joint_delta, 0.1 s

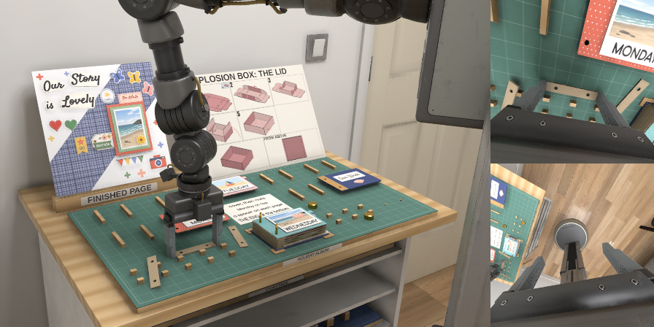R joints 158 7 -123 137 -27 33 -141, 305 -86 1318, 0 0 -100, 0 -100 0, 110. L joints 45 91 -128 109 -8 -18 -38, 98 573 866, 0 0 -100, 76 -64 0, 94. Torso joints 918. Base. Camera -842 189 1448, 89 27 -37, 30 -95 3

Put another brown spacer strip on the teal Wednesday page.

R500500500501500500500500 L504513507510488500496494 B500500500
